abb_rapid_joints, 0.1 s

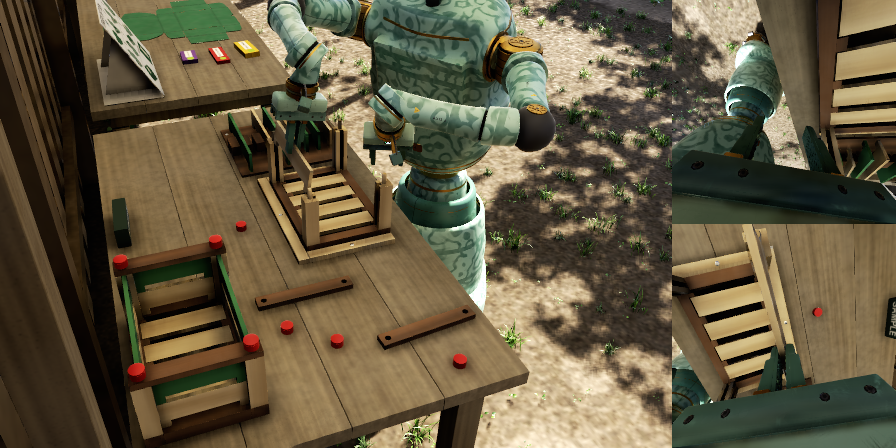R joints 125 4 -107 65 -106 101 147, 616 -23 180, 17 -7 -98, 85 -49 19, 7. L joints 100 38 -85 107 147 -105 137, 419 94 105, -38 -27 -89, 57 -82 1, 54. Torso joints 218. Base. Camera 1506 848 869, -62 -52 -59, -64 77 0
T_ROB_R: MoveAbsJ [124.9,4.0,-107.0,65.1,-106.4,101.0,146.6], vmax, fine, tool0;
T_ROB_R: g_MoveTo 6.8;
T_ROB_L: MoveAbsJ [99.8,37.5,-84.8,107.3,147.4,-104.6,137.2], vmax, fine, tool0;
T_ROB_L: g_MoveTo 54.3;
Set_torso [218.4];
Set_base [0.0,0.0,0.0];

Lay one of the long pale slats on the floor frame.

T_ROB_R: MoveAbsJ [124.7,4.7,-107.0,66.4,-106.6,100.6,147.4], vmax, fine, tool0;
T_ROB_R: g_MoveTo 0.0;
Set_base [0.0,-0.1,0.0];
